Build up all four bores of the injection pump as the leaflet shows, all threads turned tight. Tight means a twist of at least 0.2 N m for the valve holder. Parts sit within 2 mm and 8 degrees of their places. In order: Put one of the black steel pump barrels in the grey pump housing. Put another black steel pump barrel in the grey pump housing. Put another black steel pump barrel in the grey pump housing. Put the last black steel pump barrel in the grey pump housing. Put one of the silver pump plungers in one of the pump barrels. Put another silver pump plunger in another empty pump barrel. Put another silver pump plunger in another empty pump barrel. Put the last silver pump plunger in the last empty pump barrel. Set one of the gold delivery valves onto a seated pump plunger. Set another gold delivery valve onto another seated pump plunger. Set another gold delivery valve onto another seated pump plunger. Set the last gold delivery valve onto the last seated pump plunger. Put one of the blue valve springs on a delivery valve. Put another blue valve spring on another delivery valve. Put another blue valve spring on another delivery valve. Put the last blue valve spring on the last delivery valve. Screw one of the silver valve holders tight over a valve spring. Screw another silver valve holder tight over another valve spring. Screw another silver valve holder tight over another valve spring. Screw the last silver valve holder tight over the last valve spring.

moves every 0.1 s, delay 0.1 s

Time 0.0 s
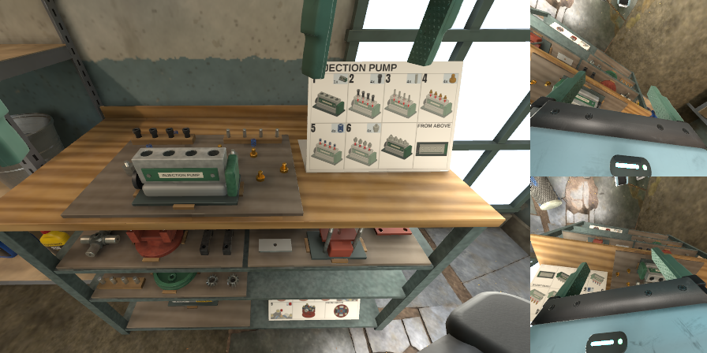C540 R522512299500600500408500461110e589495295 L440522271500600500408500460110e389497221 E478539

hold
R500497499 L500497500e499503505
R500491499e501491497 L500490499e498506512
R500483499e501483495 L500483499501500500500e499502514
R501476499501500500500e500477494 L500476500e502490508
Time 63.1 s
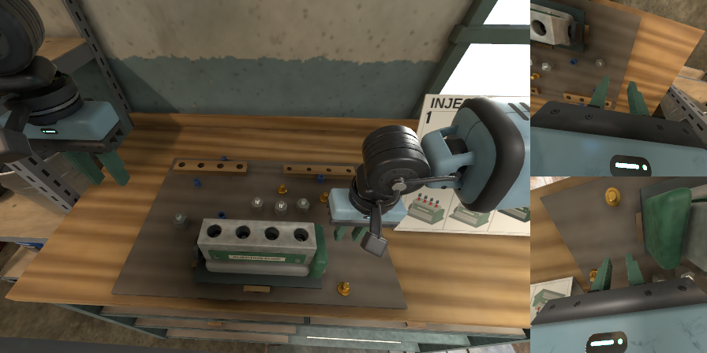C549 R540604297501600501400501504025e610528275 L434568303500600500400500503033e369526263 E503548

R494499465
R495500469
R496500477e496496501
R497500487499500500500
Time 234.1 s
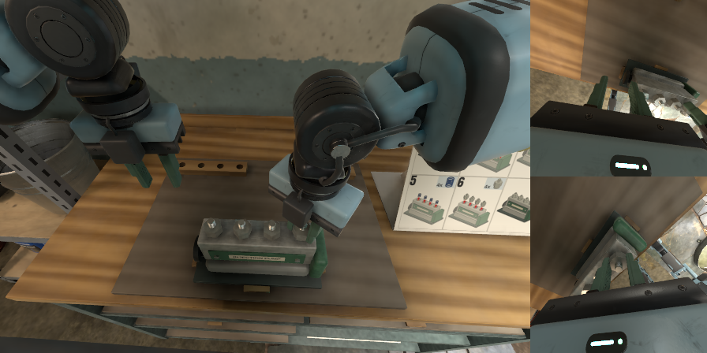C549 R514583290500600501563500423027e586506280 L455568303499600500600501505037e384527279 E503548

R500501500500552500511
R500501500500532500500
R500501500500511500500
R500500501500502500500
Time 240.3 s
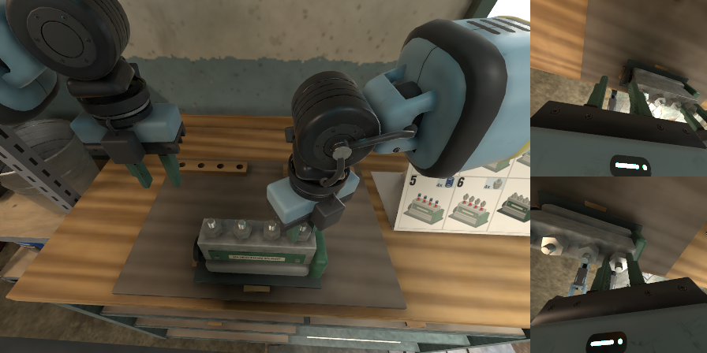C549 R514584290500600501593499537027e589516283 L455568303499600500600501505037e384527279 E503548

R500501499499556500500e497487496
R500501499499556500500
R500501499500555500500
R500501500500555500500
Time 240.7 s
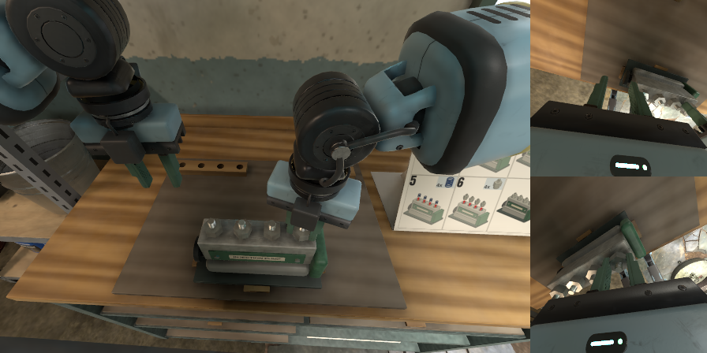C549 R514584291500600501590500456027e588510282 L455568303499600500600501505037e384527279 E503548

R500501500499555500500e495487495
R500501500500550500500
R500501500500543500511
R500501500500526500500
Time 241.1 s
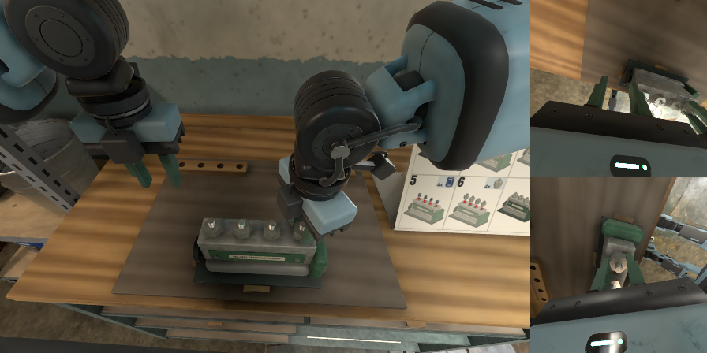C549 R514584290500600501533501406029e586504280 L455568303499600500600501505037e384527279 E503548

hold
hold
hold
hold
R500500500500477500500
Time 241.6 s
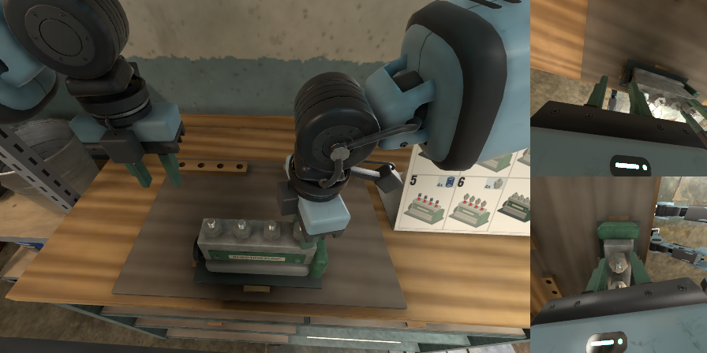C549 R514584290500600501519501402038e585503279 L455568303499600500600501505037e384527279 E503548

R500500500500454500500
R500500500500445500500
R500500500500444500500e503513505
R500500500500444500500
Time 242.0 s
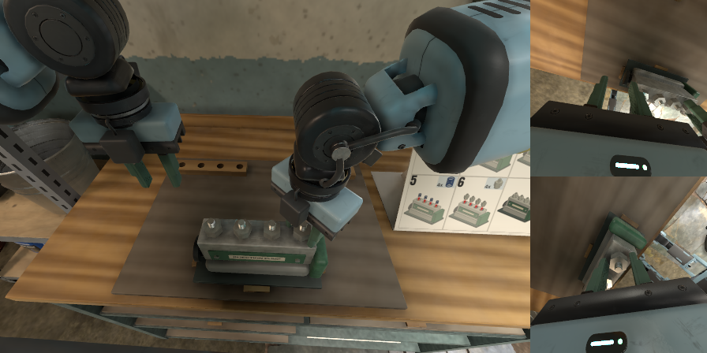C549 R514584290500600501581500441038e587509281 L455568303499600500600501505037e384527279 E503548

R499500500500444500500e504511504
R500500500500444500500
R500500500500444500500e501509503
R500500500500444500500
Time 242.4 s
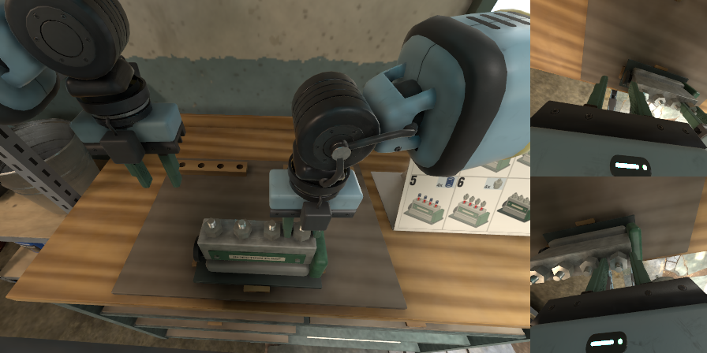C549 R514584290501600501599499511038e588513283 L455568303499600500600501505037e384527279 E503548

R500500500500445500500
R500500500500445500500
R500500500500444500500e501507502
R500500500500444501500
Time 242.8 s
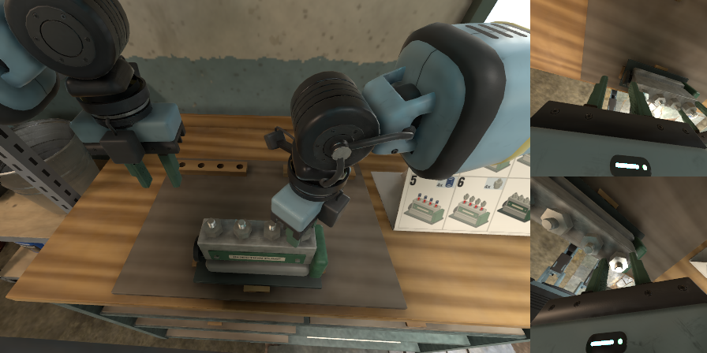C549 R514584290501600501559499581038e589518284 L455568303499600500600501505037e384527279 E503548

R500500500500444500500
R500500500500444500500
R500500500500444500500e500508502
R500500500500444500500
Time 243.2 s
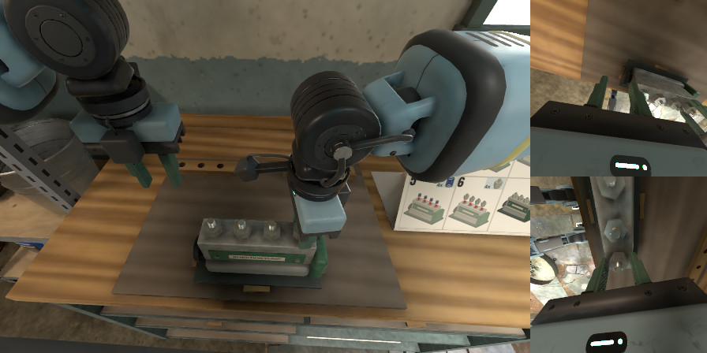C549 R514584290501600501479499598038e590522285 L455568303499600500600501505037e384527279 E503548

R500500500500444500500e501505501
R500501500500445500500
R500500500500445500500
R500500500500444500500
